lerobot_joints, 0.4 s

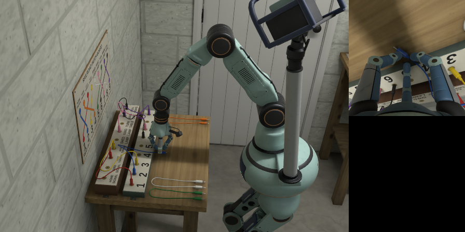R joints -3 25 115 1 31 -35, 432 25 43, 3 2 -100, 81 59 4, 21, tips 0 -21 147, 14 9 146, -15 9 147. Torso joints 275. Base. Camera 253 1469 1239, 7 -82 -57, -100 -9 2
{"j1.pos": -2.6, "j2.pos": 24.6, "j3.pos": 115.0, "j4.pos": 1.3, "j5.pos": 30.7, "j6.pos": -34.6, "grip.pos": 15, "thumb_x.pos": 0.0, "thumb_y.pos": -21.1, "thumb_z.pos": 147.1, "index_x.pos": 14.4, "index_y.pos": 8.7, "index_z.pos": 146.3, "middle_x.pos": -15.3, "middle_y.pos": 8.7, "middle_z.pos": 147.2, "t1.pos": 275.0, "forward.pos": 0.0, "left.pos": 0.0, "turn_left.pos": 0.0}

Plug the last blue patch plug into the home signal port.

{"j1.pos": -1.1, "j2.pos": 24.4, "j3.pos": 118.8, "j4.pos": 2.0, "j5.pos": 27.1, "j6.pos": -36.7, "grip.pos": 15, "thumb_x.pos": 0.0, "thumb_y.pos": -21.3, "thumb_z.pos": 147.1, "index_x.pos": 14.5, "index_y.pos": 8.8, "index_z.pos": 146.2, "middle_x.pos": -14.6, "middle_y.pos": 8.6, "middle_z.pos": 147.1, "t1.pos": 275.0, "forward.pos": 0.1, "left.pos": 0.0, "turn_left.pos": 0.0}
